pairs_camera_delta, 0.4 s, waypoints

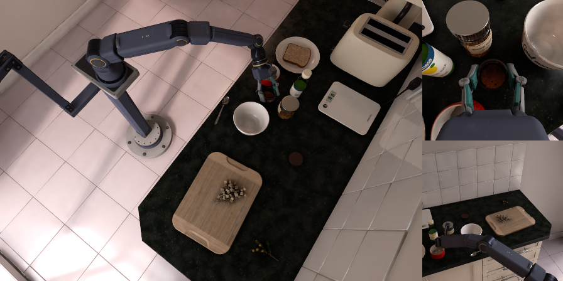R 247 -189 1096, 34 84 41, -90 43 -13, 55. Camera 1029, -2 -32 -95

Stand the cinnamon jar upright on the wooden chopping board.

position x=-50 y=+15 z=-135 rotation rx=+0.0 ry=+0.0 rz=+0.3 grip=-10
